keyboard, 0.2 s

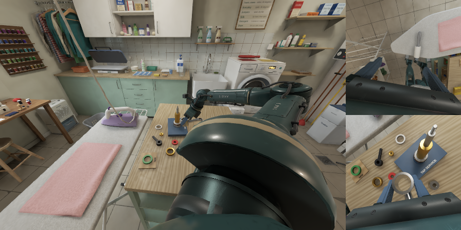R 72 419 573, -40 90 20, 47 1 88, 48. L -515 138 -149, 0 100 0, 53 0 85, 110. Base. Head -58 33. Camera 565, 0 55 84, 100 0 0

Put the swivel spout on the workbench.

R> d12 f33 s24 i2 q13 j6 x10
